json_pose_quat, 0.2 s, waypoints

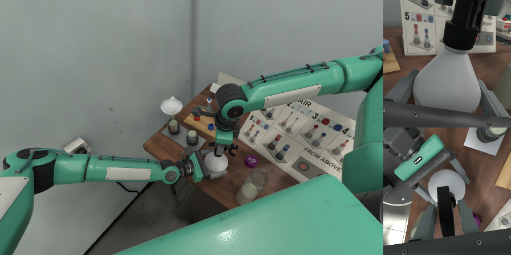R 399 -221 188, 0 1 -100, 89 -46 -1, 35. L 398 -230 75, 0 -98 -22, -100 0 0, 91. Base. Head -18 49. Camera 129 -26 667, 62 -20 -76, -31 -95 0
{"right": {"position": [0.399, -0.221, 0.188], "rotation": [0.003, -0.856, -0.517, 0.000], "gripper": 0.035}, "left": {"position": [0.398, -0.230, 0.075], "rotation": [0.443, 0.551, -0.552, 0.442], "gripper": 0.091}, "base": [0.000, 0.000, 0.000], "head": [-0.319, 0.861]}

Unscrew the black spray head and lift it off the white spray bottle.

{"right": {"position": [0.399, -0.221, 0.186], "rotation": [0.002, -0.855, -0.518, -0.001], "gripper": 0.000}, "left": {"rotation": [0.443, 0.552, -0.550, 0.444], "gripper": 0.087}, "base": [0.000, 0.000, -0.001], "head": [-0.316, 0.860]}
